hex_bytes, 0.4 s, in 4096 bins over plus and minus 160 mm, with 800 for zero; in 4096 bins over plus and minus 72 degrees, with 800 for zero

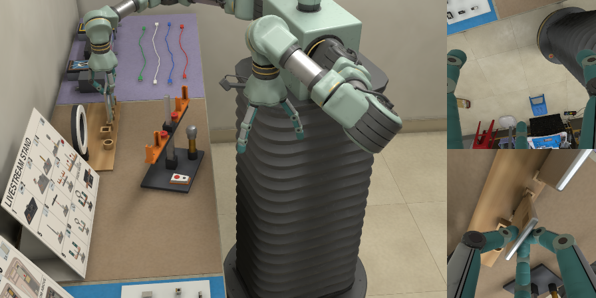R -402 1013 1744, 0 100 0, 100 0 8, 3, tips 0 -12 145, 5 6 143, -5 6 143. L 85 770 1136, 0 100 0, -34 0 94, 142, tips 0 82 147, 71 -41 147, -71 -41 147. Base. Camera 1959, -1 59 81, 100 1 0

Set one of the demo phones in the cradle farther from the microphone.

8067FB74A800800800CB9800800800800800800800800800800800800800800800000800800800800800800800800800800800800
